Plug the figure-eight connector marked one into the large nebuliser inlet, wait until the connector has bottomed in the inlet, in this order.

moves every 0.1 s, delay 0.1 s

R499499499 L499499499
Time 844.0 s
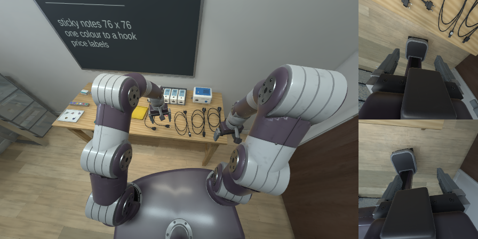C554 R562650328500600499599500513094e550536290 L472656361500600499599500514094e462553309

B503500496
B510498485
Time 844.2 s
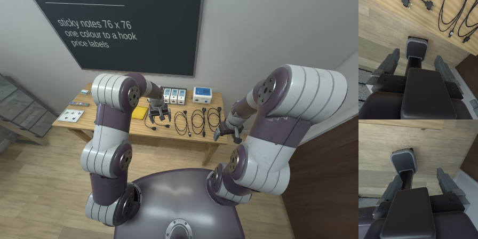C554 R562650328500600499599500513094e550536290 L472656361500600499599501514094e462553309

B519496471
B528494458
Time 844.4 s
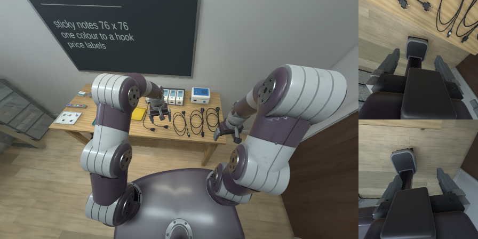C554 R562649329500600500599500513094e550536291 L473656361500600500599500514094e461553310

B536493447
B543491437
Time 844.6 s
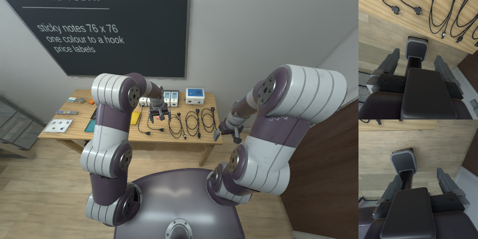C554 R562649329500600500599500513094e549536290 L472656361500600500599500514094e461553308

B546489431
B548489428
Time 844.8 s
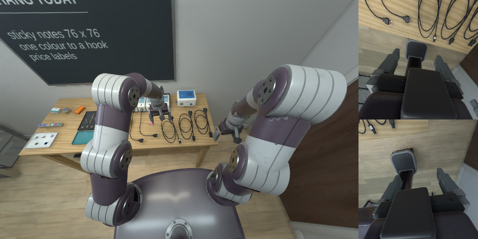C554 R562650328500600499599500513094e549536289 L473656361500600499599500514094e461553306

B548489427
B546489431
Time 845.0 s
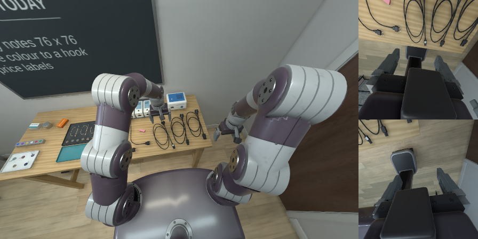C554 R562650328500600499599500513094e549536288 L472656361500600499599500514094e460553306

B542490437
B536492446
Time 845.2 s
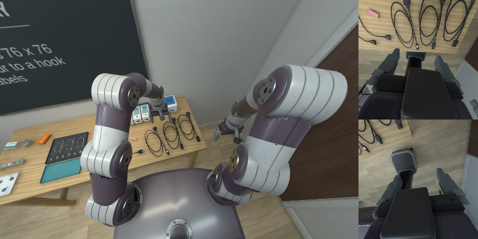C554 R562650328500600499599500513094e549536288 L472656360500600499599501514094e460553306

B528494458
B519497471
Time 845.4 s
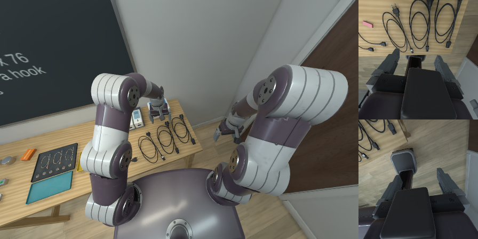C554 R562650327500600499599501513094e549536288 L472656360499600499599501514094e460553306

B509499486
hold
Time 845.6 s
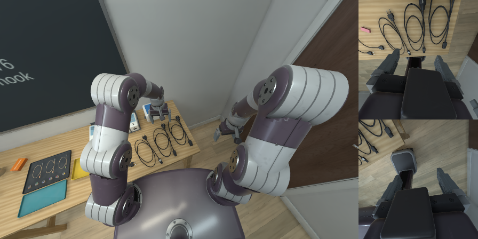C554 R562650327499600499599501513094e550536288 L472656359499600499599501514094e461552307

hold
hold
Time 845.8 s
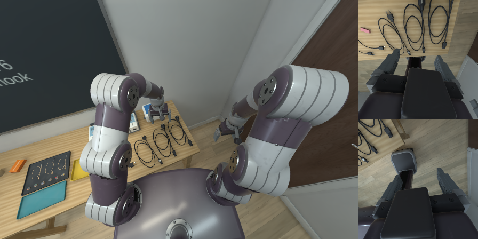C554 R562650327500600499599500513094e550536289 L472656360499600499599501514094e462552309

R500500501
hold
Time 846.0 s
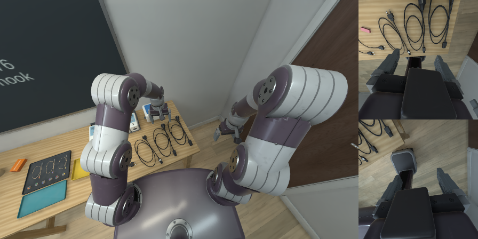C554 R562650328500600499599500513094e550536291 L472656361500600500599500514094e462553310

hold
hold
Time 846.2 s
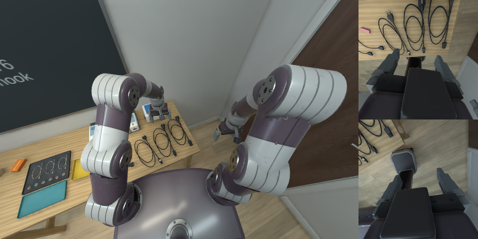C554 R562650328500600499599501513094e550536290 L472656361500600499599501514094e462553309

hold
hold
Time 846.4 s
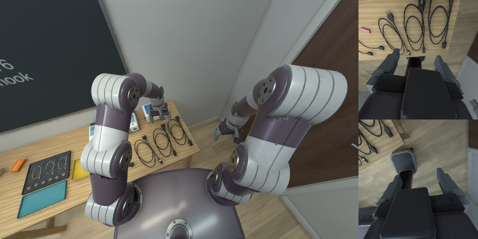C554 R562650328500600499599500513094e550536290 L472656360500600499599501514094e462553309

L497503493501508500500
L495508488502517500497
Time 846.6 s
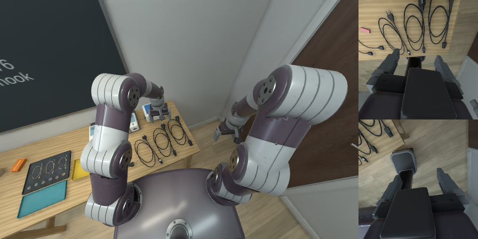C554 R562650328500600499599500513094e550536290 L472656360500600500599500512094e462553310

L493512482503524500500
L492514478503529500495
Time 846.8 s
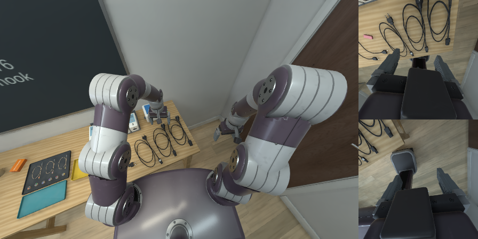C554 R562650328500600499599500513094e550536290 L471659357500600501600500497091e461552308

L492516477503532499500
L493517478503532499497
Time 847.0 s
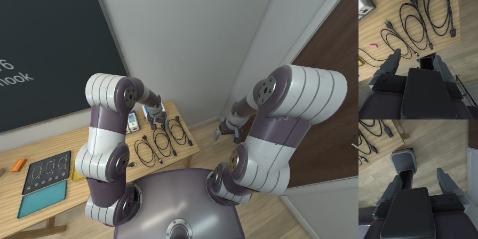C554 R562650328500600499599500513094e550536290 L469662352501600504596500474088e461551307

L493518479503532499500
L493519480503531499497
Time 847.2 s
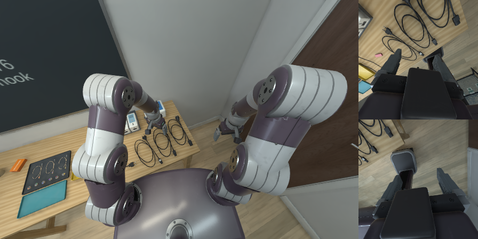C554 R562650328500600499599500513094e550536290 L468666348503600505587500451085e460551306

L494519480503531498500
L495520480502532498496
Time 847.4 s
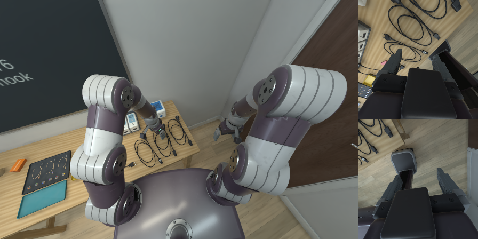C554 R562650328500600499599500513094e550536290 L467671344506600507573500432082e459551307

L494521481502532498500
L494521481502532497497
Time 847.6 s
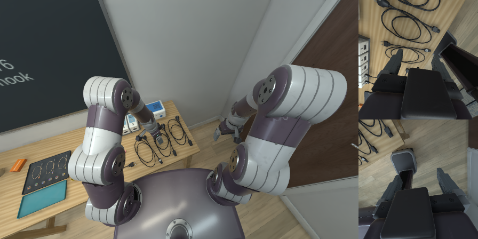C554 R562650328500600499599500513094e550536290 L466675340509599506555500417078e457553308

L495522482501532497500
L496523483501533497497
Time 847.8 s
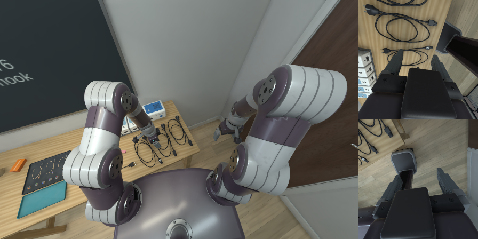C554 R562650328500600499599500513094e550536290 L465680336512599505534500406075e456557308

L496524485501533497500
L496525486500532497497
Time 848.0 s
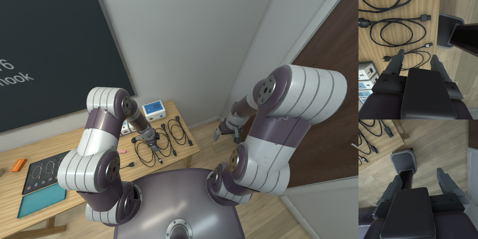C554 R562650328500600499599500513094e550536290 L464686333516599501510500400072e454562309

L497526487500532497500
L497526488500532497497
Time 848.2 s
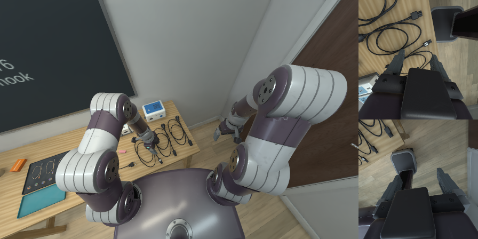C554 R562650328500600499599500513094e550536290 L463692330518598497486499401069e452567310

L497526490499532497500
L498527491499531497497
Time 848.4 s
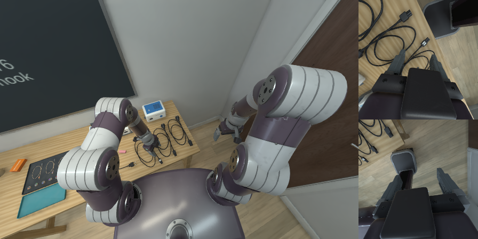C554 R562650328500600499599500513094e550536290 L463697327519598492462500408066e451573311

L498526493499529498500
L498523495499527498497
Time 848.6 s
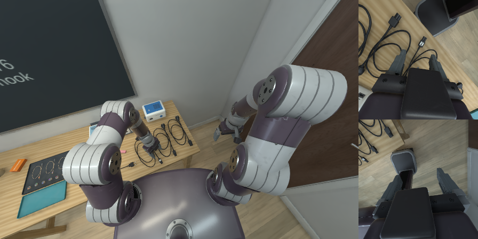C554 R562650328500600499599500513094e550536290 L462702326519597487446500416063e451579314

L499518497499522499500
L499513498500515499500
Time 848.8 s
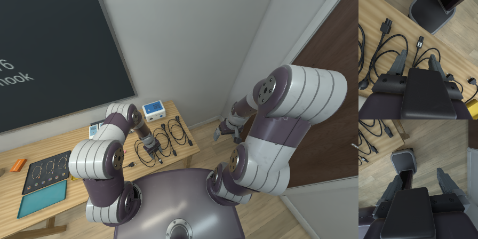C554 R562650328500600499599500513094e550536290 L462709325517597481427500432060e452585316

L499506498500507500500
hold
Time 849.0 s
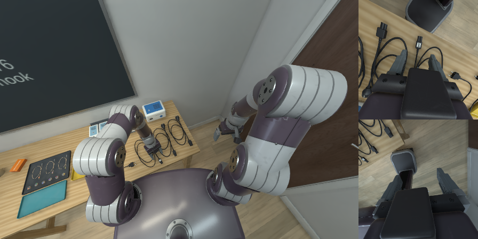C554 R562650328500600499599500513094e550536290 L462711325516597479421500438060e452588317

L500499499
hold
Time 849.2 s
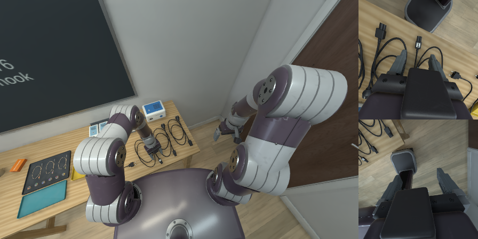C554 R562650328500600499599500513094e550536290 L462711325515597479420499440060e452588318

hold
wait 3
L499498498
